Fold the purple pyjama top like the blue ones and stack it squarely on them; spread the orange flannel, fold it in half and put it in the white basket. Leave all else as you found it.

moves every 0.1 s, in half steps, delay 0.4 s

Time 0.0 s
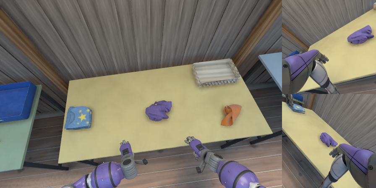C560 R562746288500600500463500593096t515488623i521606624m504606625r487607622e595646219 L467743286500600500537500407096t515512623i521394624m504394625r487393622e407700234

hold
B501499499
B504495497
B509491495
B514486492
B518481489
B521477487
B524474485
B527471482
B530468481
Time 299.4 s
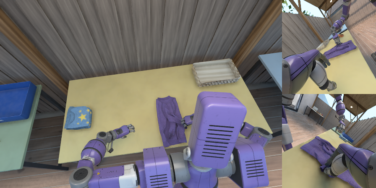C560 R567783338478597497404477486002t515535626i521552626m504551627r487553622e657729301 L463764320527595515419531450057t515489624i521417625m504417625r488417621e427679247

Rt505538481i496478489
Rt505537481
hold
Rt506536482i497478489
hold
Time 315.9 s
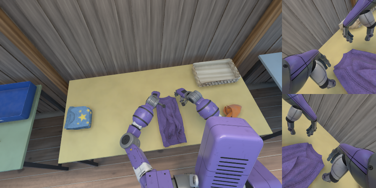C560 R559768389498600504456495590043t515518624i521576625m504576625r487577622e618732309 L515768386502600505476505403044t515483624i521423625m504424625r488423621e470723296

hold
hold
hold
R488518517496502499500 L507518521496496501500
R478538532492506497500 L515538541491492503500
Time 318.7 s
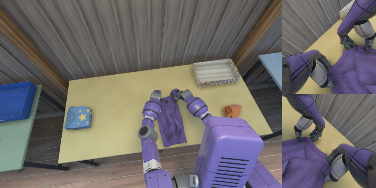C560 R553786398502600495462505592036t515520624i521572625m504571625r487572622e598727314 L520786398499600495483495402037t514480624i521428625m504428625r488427621e496720306

R503506497t501506500i500495500m500495500r500494500 L500506497t500495500i500505500m500505500
Rt500507500i500495500m500495500r500494500 L500506497t500494500i500505500m500506500r500505500
R501506499t500507500i500495500m500495500r500494500 L497506497503500500500t500493500i500505500m500506500r500505500
Rt500508500i500494500m500494500r500494500 L497506497t501493500i500505500m500506500
R501508499t500509499i500494500m500494500r500494500 Lt501492500i500506500m500506500r500505500
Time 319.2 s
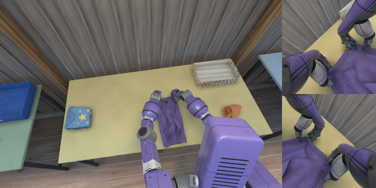C560 R553786398502600495462505592026t515523625i521565625m504564625r487563622e599727314 L519786397499600495483495402026t515476625i521435625m504436626r488435621e495721306

R501508499501500501500i500494500m500494500r500494500 L499508499t501492500i500506500m500506500r500505500
R501508499t500504499i500494500m500494500r500494500 L499508499t501494499i500506499m500506499
R501508499i500493499m500494499r500494500 L497508497t501497499i500506500m500506500r500505500
R501508499i500492499m500493499 L497508497i500506500m500506500r500505500
R503508497501500499500i500492498m500494499 L497508497i500506499r500505500
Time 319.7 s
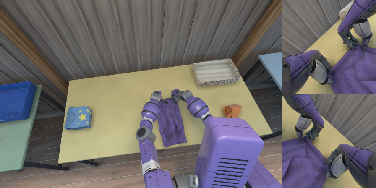C560 R554785397501600496462504592012t515530625i521557626m504556626r487553622e600728313 L519785396499600496483496402012t514471626i521443626m504445626r488442622e493722305

Rt501504499i500495498m500497499 Lt501490498i499506498m500502499r500506500
Rt502517496i499492497m500496498 L497508497t502477493i499511495m501505496
R501508499500500500500t503529490i498486494m501493496 Lt504466486i498517492m501509494
Rt504537484i497481491m501491495 Lt505464484i498519491m501510494
Rm501490494 Lr500501500
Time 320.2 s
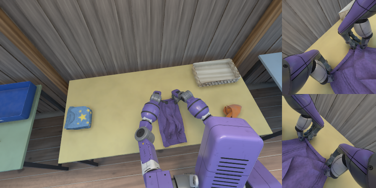C560 R554785397501600497462504592005t515530625i522551626m504549626r487547622e601729313 L519785396499600496483496402004t515469625i521449626m504452626r488449622e492723304

Rt504535483i496481490m501489494 Lt505466484i498520490m503510495
Rt504535483i497480490 Lt505465483i498521490m503511495
Rt505536483
Ri497480490
hold
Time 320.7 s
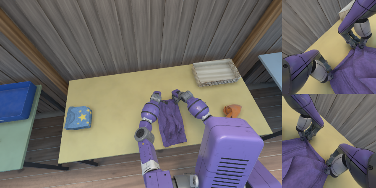C560 R554785396501600497462504592000t515534625i522549625m503549625r487547622e601729312 L519786395499600496483496402000t515464624i521450626m502452625r488453622e491723304

Rm501488494
hold
hold
R503498497i497479490 L499498496501500499500e482498495
R503488492503500500500 L499488490503500500500
R502482490504500501500e528506495 L500480489503500500500
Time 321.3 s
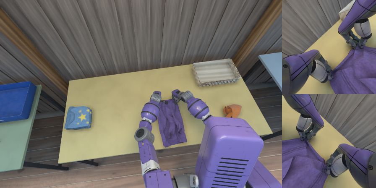C560 R554785396501600497462503592000t515535624i521550625m503549626r487547622e601729312 L519785395499600496483496402000t515465625i521451625m504453626r488453622e491723304

R503478489t505537483 L500476489503500500500
R503474492501500501500 L499474490504500499500
R503478492501500501500 L499478490
R500486494501500501500i496479489 L499488493
hold
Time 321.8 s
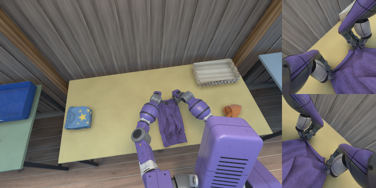C560 R554783395501600499462502593000t515534625i522549625m502548626r487547622e605731312 L519782394499600498483498401000t515465625i521450625m504453626r488453622e486723303

hold
hold
hold
R502480487503500500500 L502480487503500500500
R503460475504500501500 L503458472504500499500
R503452469506500503500 L503450466507500499500
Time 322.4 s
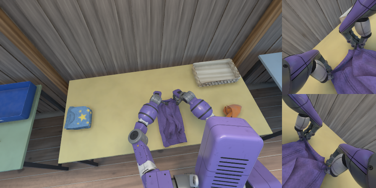C560 R554779393500600500462500593000t515535625i522549625m502549626r487547622e608731311 L519779392500600500483500401000t515465625i521450625m504453626r488453622e482723301

R505452470506500503500 L503452466507500499500
R505452470506500503500 L502452468504500499500
R505454470504500501500 L503454469504500499500
R503456466506500503500 L504456463507500499500
R505460459508500503500 L504460455507500499500
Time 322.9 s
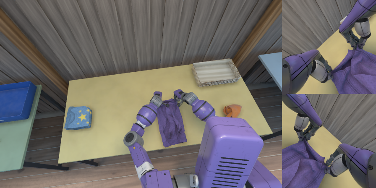C560 R555770388498600504462496592000t515535625i522549625m502549626r487547622e614733309 L520770387500600504483504402000t515465625i521450625m504453626r488453622e475723298

R505462456508500503500 L504464455507500499500
R505462459506500503500 L505464456509500497500e468494478
R505464459506500503500 L504462455509500497500
R504464458508500503500e530500488 L505464453507500499500
R505474456510500504500 L505474453510502499500
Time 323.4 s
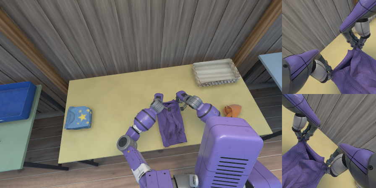C560 R556758379496599511462488592000t515535625i522549625m502549626r487547622e622734306 L520758376502599511484511402000t515464625i521450625m504453626r488453622e466723292

R507484455510500504500 L505484451510502499500
R505490453510500504500 L504490452511500497500
R505490453510500504500 L504490452511500497500
R505490453510498504500 L505490451511500497500
R507492455511500506500 L505492451511500497500
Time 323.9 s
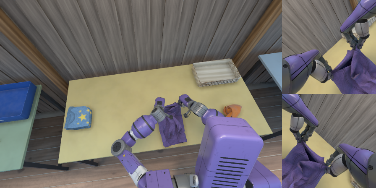C560 R557750368492598519463480591000t515535625i522549625m502549626r487547622e629736302 L522750364503598520483520404000t515464625i521450625m504453626r488453622e458723286

R507504455513500504500 L504504452513500499500
R505514456513500504500 L504514452513500499500e482514461
R505520456514500506500 L505520453514500497500e484516457
R505522456514500506500 L505522453514500497500e488518456
R505522456514500506500 L505522453514500497500e490520455
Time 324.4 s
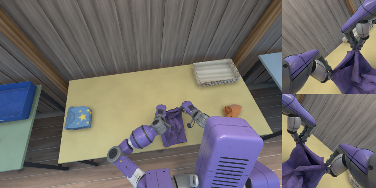C560 R558747356488595529464468588000t515535625i522549625m502549626r487547622e636740294 L523747352506595531484532406000t515464625i521450625m504453626r488453622e452726277

R505522456514500506500 L505522453516500499500e490520452
R505528456513500504500 L505528453514500497500
R506532458511500503500 L504532455513500499500
R506536458511500506500 L504538455513500499500
R505536459511500506500e518508441 L505536456511500497500
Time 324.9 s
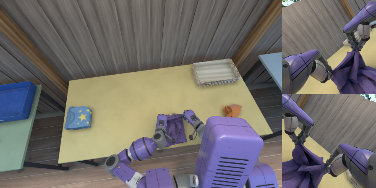C560 R560752344483589542466455583000t515536625i522549625m502549627r487547622e642745280 L524752339508590544485545412000t515464625i521450625m504453626r488453622e448730266

R505536459510500504500 L505536456511500497500
R505536459510500504500 L504536455511500497500
R504538458511500503500 L502538453511500497500
R504542455510500504500 L505542451510500499500e502508456
R504542455510500504500 L505540451510500499500
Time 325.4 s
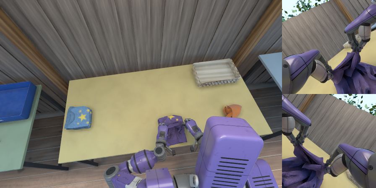C560 R561761333479583551468445577000t515536625i522549625m502549627r487547622e648748264 L525761327509583554486555418000t515464625i521450625m504453626r488453622e447736252

R506540458508500503500 L504538455508500500500i497522489
R503522475 L503524472
R500508492i496480490 L502508490501500499500
Lt504464483
hold
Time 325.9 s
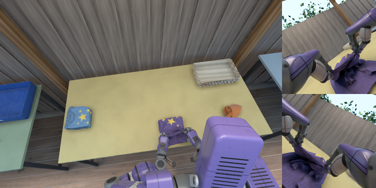C560 R562772320475577559471436571000t513536625i522548625m501550627r487547622e650749242 L526772313511577563487564424000t515464625i521450625m504453626r488453622e448739237

hold
hold
hold
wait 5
R503508494e503498497 L500506494501500501500
R503514489503500500500e503498489 L500514489503500500500
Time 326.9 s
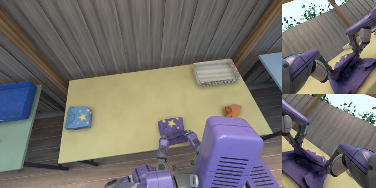C560 R562773319475577559471436571000t512535625i522547625m501550627r487547622e650749241 L527773312511577563487564424000t515464625i522450626m504453626r488453622e448739236

R502516484504500501500e500498483 L500516486
R502516484 L499516484503500500500
R503518483501500501500 L500518483504500499500
R502516484504500501500 L500518486
R502516487 L500516489503500500500
R502514487501500501500 L499514490
R503516489501500501500 L499514490501500499500
